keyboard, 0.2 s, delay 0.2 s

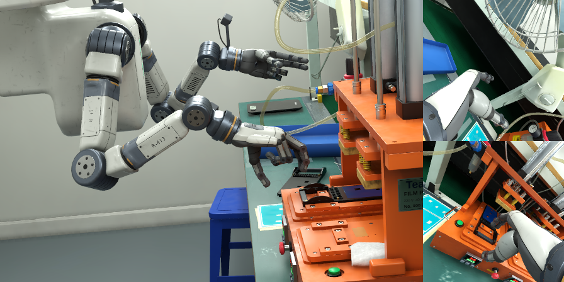R 105 449 1403, 34 94 0, 94 -34 -1, 66, tips 15 7 125, 24 87 126, 6 89 126, -10 40 66, -22 39 59. L 181 292 1831, 74 19 -65, -63 -16 -76, 96, tips 15 12 123, 24 -105 124, 6 -106 125, -10 -40 67, -21 -39 60. Camera 630, -3 25 97, 99 10 0

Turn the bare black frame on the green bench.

R> x34 thumb 0 6 0 index 0 -8 0 middle 0 -8 0 L> d3 f16 s2 i7 e2 j2
